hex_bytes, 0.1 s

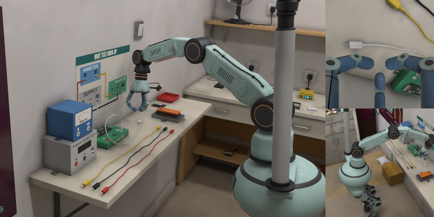R -72 568 1587, 0 98 -22, -34 -21 -92, 22, tips 0 -19 133, 16 9 132, -16 10 133. Base. Camera 644, 2 33 95, 100 -7 0

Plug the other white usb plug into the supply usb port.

8148068008DF8197EFD89800800800800800800800800800800800800
